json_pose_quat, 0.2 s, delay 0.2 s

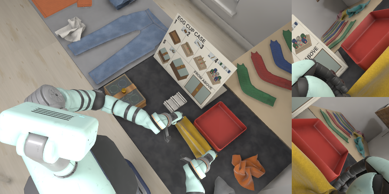R 491 -186 78, 19 1 -98, 98 3 19, 0, tips 14 38 102, 18 49 104, 4 48 104. L 485 33 79, 19 1 -98, -98 -3 -19, 0, tips 14 -37 102, 17 -48 104, 4 -48 104. Base. Camera 122 -228 1228, 24 36 -90, 82 -57 0
{"right": {"position": [0.491, -0.186, 0.078], "rotation": [0.064, 0.693, 0.715, 0.068], "gripper": 0.000, "thumb": [0.014, 0.038, 0.102], "index": [0.018, 0.049, 0.104], "middle": [0.004, 0.048, 0.104]}, "left": {"position": [0.485, 0.033, 0.079], "rotation": [0.068, -0.714, 0.693, -0.066], "gripper": 0.000, "thumb": [0.014, -0.037, 0.102], "index": [0.017, -0.048, 0.104], "middle": [0.004, -0.048, 0.104]}, "base": [0.000, 0.000, 0.000]}

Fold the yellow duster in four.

{"right": {"position": [0.456, -0.188, 0.049], "rotation": [0.120, 0.685, 0.707, 0.126], "thumb": [0.014, 0.049, 0.097], "index": [0.017, 0.039, 0.100], "middle": [0.003, 0.045, 0.103]}, "left": {"position": [0.450, 0.032, 0.049], "rotation": [0.127, -0.706, 0.686, -0.121], "thumb": [0.015, -0.047, 0.097], "index": [0.017, -0.040, 0.101], "middle": [0.003, -0.046, 0.103]}}
